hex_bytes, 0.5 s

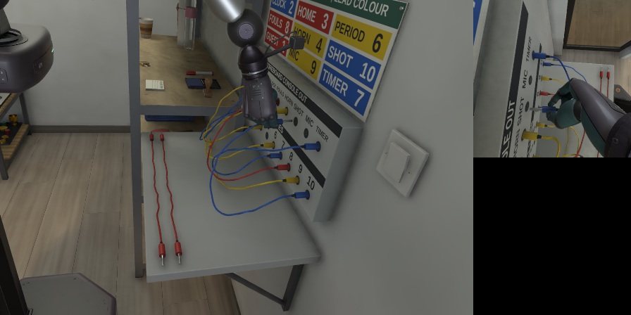R 142 333 763, 44 69 57, 2 63 -78, 1, tips 11 35 124, 16 57 125, 7 45 63, -11 43 55, -22 42 50. Base. Camera 607, 7 51 86, 99 -13 0

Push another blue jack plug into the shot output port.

8097FE8097CD811844FFF800800800800800800800800800800800800800800800800800800
